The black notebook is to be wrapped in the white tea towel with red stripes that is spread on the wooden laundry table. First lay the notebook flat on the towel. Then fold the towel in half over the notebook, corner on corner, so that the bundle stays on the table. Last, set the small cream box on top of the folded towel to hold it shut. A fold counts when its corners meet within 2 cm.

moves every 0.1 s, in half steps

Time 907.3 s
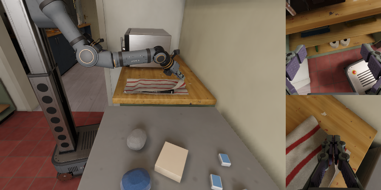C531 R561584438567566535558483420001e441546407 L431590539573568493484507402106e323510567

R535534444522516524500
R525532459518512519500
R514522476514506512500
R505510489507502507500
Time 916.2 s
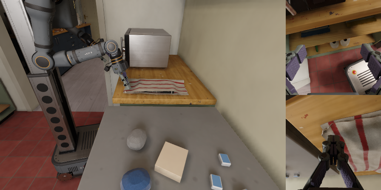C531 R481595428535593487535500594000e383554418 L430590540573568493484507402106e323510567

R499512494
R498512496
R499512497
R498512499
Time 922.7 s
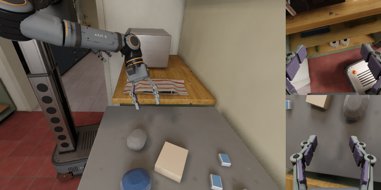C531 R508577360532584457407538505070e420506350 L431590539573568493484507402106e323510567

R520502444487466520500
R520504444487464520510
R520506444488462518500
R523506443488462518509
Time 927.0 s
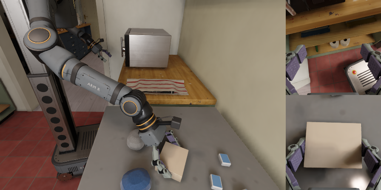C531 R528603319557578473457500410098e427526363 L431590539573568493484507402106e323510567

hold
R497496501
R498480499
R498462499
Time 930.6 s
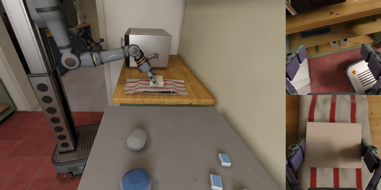C531 R524593446563578498497500400097e410556427 L431590540573568493484506401106e323510567

R497516501498502499500
hold
hold
hold
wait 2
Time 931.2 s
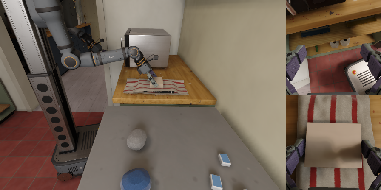C531 R524595446563578497496500400106e410556428 L431590540573568493484507401106e323510567

R499500497
R500500493
hold
hold
hold
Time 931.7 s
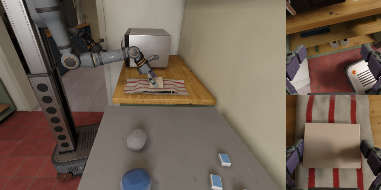C531 R524595446563578497496500400106e410556427 L431590540573568493484507402106e323510567

R498480499
R497458498
R491432499
R484422499501502498500
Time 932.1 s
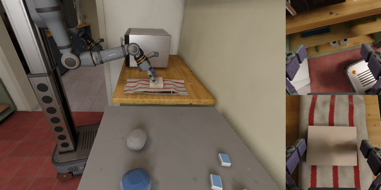C531 R524589446563578497496500400106e410556428 L431590540573568493484507402106e323510567

R481426499
R481444499500500500500
R487468498499500502500
hold
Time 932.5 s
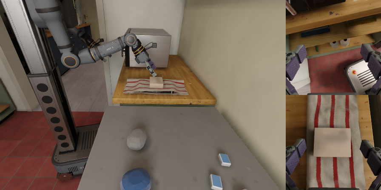C531 R521578446563577497496500400106e409556431 L430590540573568493484506401106e323510567

R497496498
R498498499
hold
hold
hold
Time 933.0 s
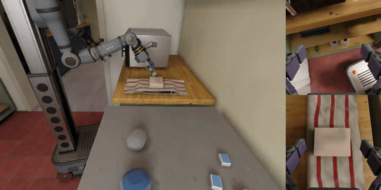C531 R521578446563578497496500400106e409556431 L431590540573568493484507402106e323510567

R499494497 L498494499e500496500
R499482497e501484498 L498482499e500482500
R499464497e501466498 L498462499e502464504
R498446499e502454501 L498446499e509444516
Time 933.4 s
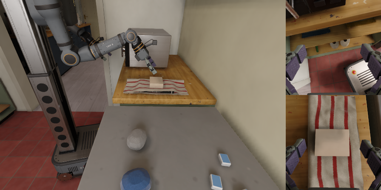C531 R521574446563578497496500400106e409553431 L431586540573568493484506401106e323507568

R498436499e503448502 L497436498e518430531
R498440499e502450501 L498440499e516434527
R498446499e502452501 L498446499e508444513
R498456499e498452499 L498454499e494458491
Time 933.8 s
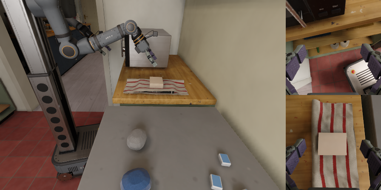C531 R521563446563578497496500400106e409544431 L431575540573568493484506402106e326495572

R498468496e497456498 L498466499e478478464
R498484496 Le482494466
hold
hold
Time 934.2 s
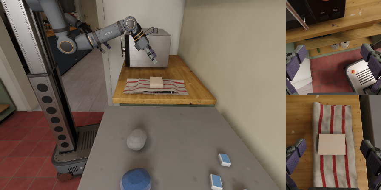C531 R521560446563578497496500400106e409538431 L430572540573568493484507401106e323493567

hold
L499498497
hold
hold
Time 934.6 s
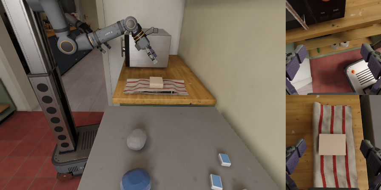C531 R521560446563578497496500400106e409538431 L431572540573568493484506401106e323493567

hold
hold
hold
hold
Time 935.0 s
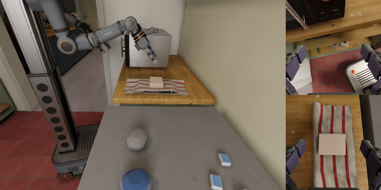C531 R521560446563578497496500400106e409538431 L431572540573568493484507401106e323493567

hold
hold
hold
hold
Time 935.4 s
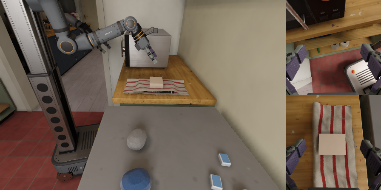C531 R521560446563578497496500400106e409538431 L431572540573568493484507402106e323493567

done
